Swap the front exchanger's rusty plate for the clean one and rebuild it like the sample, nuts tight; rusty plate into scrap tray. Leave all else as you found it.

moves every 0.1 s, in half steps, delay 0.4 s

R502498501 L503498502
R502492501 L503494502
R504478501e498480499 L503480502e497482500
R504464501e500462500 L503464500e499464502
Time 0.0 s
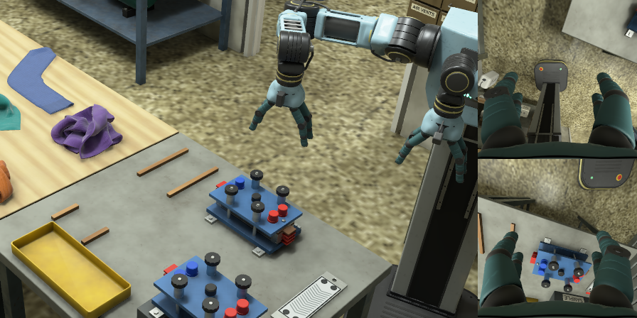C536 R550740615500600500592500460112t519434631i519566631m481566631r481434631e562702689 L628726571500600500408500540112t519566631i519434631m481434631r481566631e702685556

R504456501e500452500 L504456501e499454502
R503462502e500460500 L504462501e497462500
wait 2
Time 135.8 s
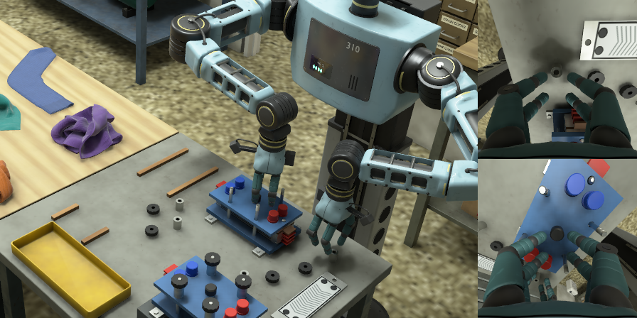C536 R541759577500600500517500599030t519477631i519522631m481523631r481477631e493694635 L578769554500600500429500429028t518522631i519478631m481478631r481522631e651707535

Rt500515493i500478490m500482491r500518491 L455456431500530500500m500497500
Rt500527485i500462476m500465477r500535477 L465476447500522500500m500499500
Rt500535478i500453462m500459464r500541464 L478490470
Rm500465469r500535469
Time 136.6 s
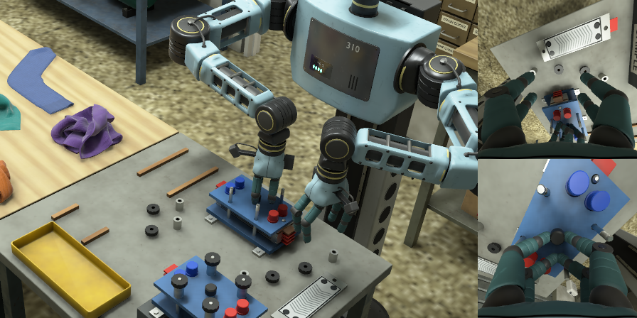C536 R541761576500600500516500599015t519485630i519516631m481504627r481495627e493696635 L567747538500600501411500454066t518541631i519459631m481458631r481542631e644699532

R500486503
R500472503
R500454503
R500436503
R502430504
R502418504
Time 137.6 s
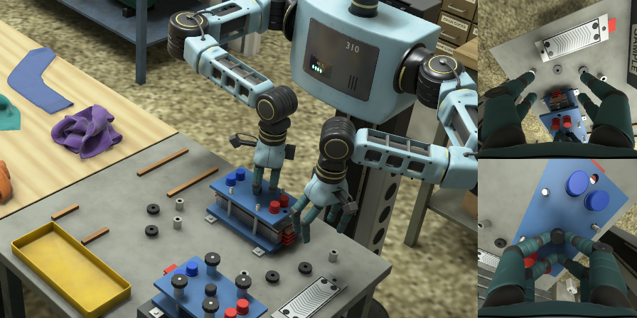C536 R541755577500600500517500599014t519485630i519515631m481504627r481495627e492692635 L567747537500600500411500454067t518541631i519459631m481458631r481542631e644699532

R414478587
R403490597
R402498599
R406502597
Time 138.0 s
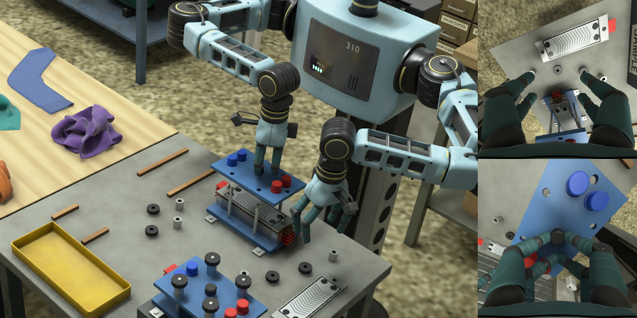C536 R541741577500600499516501599014t519485630i519515631m481504627r481495627e491686637 L567747537500600501411500454067t518541631i519459631m481458631r481542631e644699532

R407504595
R407506595
R410522592e492512626
R414542587e502514614
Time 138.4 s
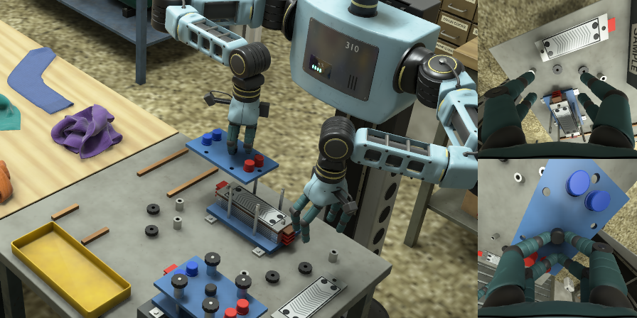C536 R524738593501600499517501599014t519485630i519515631m481504627r481495627e480686657 L567747538500600500411500454067t518541631i519459631m481458631r481542631e644699532

R429570574e510522591
R444590558e511526567
R465602538e509532537
R479602524e505528517
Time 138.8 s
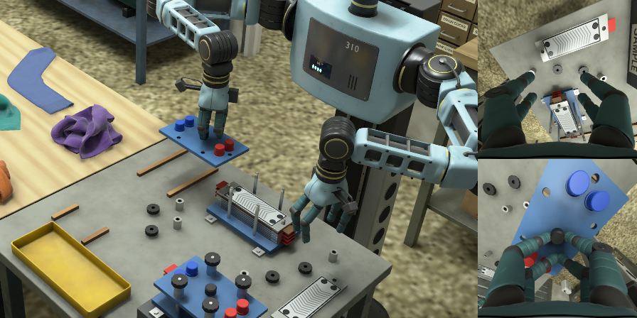C536 R507741609501600499517501599014t519485630i519515631m481504627r481495627e476689680 L567747538500600500411500454067t518541631i519459631m481458631r481542631e644699532

R492586514
R498568509
R502546504
R503528502
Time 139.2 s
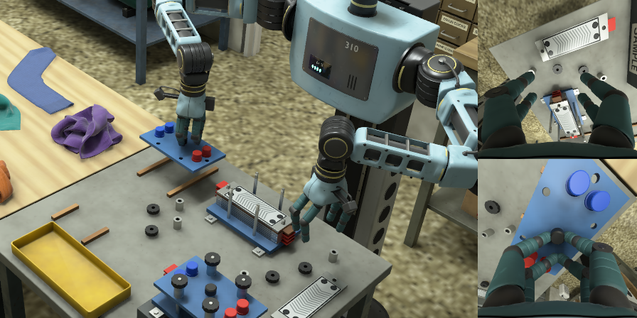C536 R496756620501600499517501599014t519485630i519515631m481504627r481495627e478693694 L567747538500600500411500454067t518541631i519459631m481458631r481542631e644699532

R503512502
R504508501t500527485i500460473m500470477r500529477
Rt500510496i500485494m500489494r500511494
R503496500t500499500i500501500m500501500r500499500
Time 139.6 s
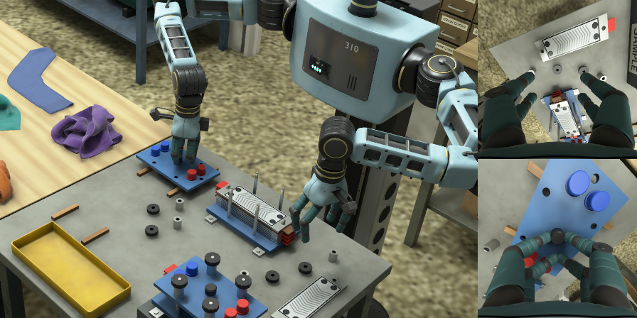C536 R494771622501600500517500599014t519485630i519515631m481504627r481495627e478697694 L567747538500600500411500454067t518541631i519459631m481458631r481542631e644699532

R502478501t500497500i500503500m500503500r500497500
R503454500500502500500t500495500i500505500m500505500r500495500
R508420496500510500500t500490501i500508500m500514502r500487502
R517394488500518500500t500493501i500506500m500514503r500487503
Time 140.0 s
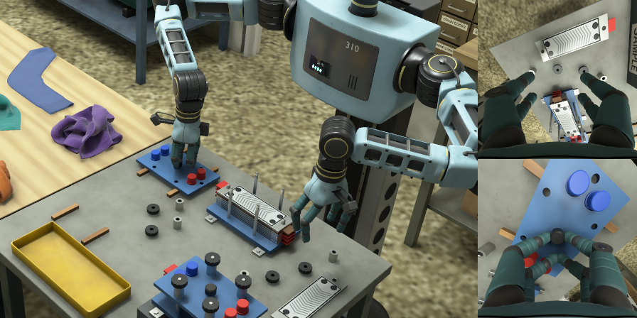C536 R494774622500600500516500599015t519485630i519516631m481505627r481495627e478698694 L567747538500600500411500454067t518541631i519459631m481458631r481542631e644699532

R533388470500526500500t500484501i500516500m500524503r500476503
R551398448502530501500t500483500i500518500m500525502r500474502e487468429
R572422427503530500500t500485500i500516500e486470395
R586446413501532498500m500513500
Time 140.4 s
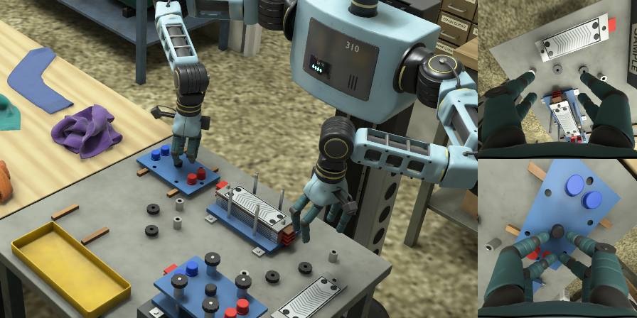C536 R495767621500600499518501598026t519479630i519521631m481511628r481489628e478696695 L567747538500600500411500454067t518541631i519459631m481458631r481542631e644699532

R594468406501532498500
R597480403498532499500
R597486403498530499500
R597490403498530499500r500499500
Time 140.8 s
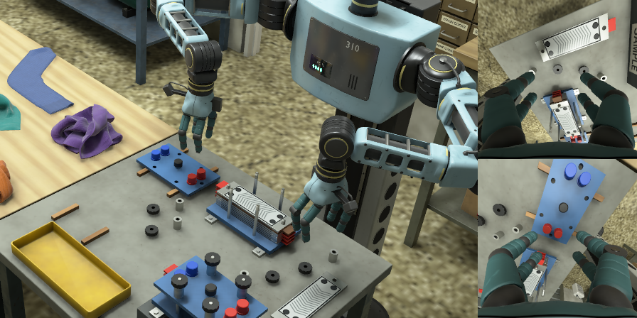C536 R502749613499600500534501594061t519461631i519538631m481536632r481464631e476691685 L567747538500600500411500454067t518541631i519459631m481458631r481542631e643699532

R597494403498532499500
R593502408497530500500
R573538430497524500500
R546572457497514500500
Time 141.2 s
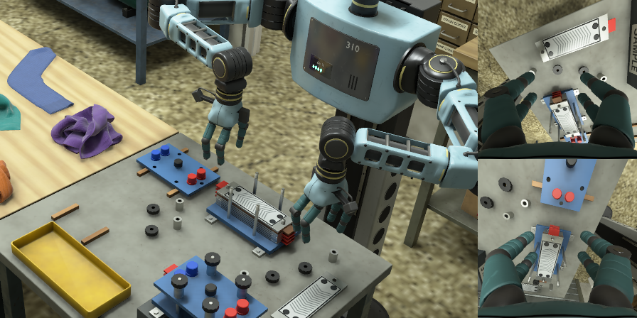C536 R518744596499600501552500586067t519458631i519542631m481542631r481459631e479689661 L567747538500600500411500454067t518541631i519459631m481458631r481542631e643699532

R519586482
R505574497
R498546503
R499522504498500499500
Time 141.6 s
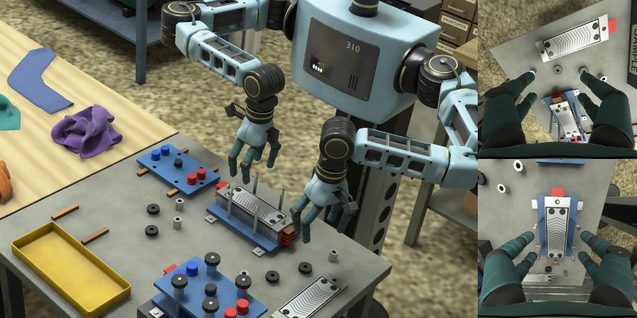C536 R533744581499600501565500576068t519458631i519542631m481542631r481458631e488690640 L567747537500600500411500454067t518541631i519459631m481458631r481542631e644699532

hold
hold
hold
R499516502
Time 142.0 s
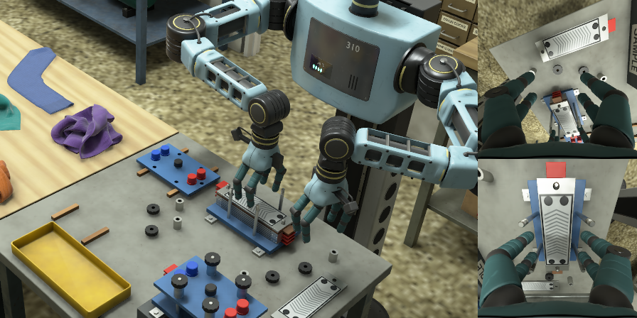C536 R537757577499600501568500573068t519458631i519542631m481542631r481458631e491696638 L567747538500600500411500454067t518541631i519459631m481458631r481542631e644699532

R497534500498500499500
R497544500
R499540502
R500526503
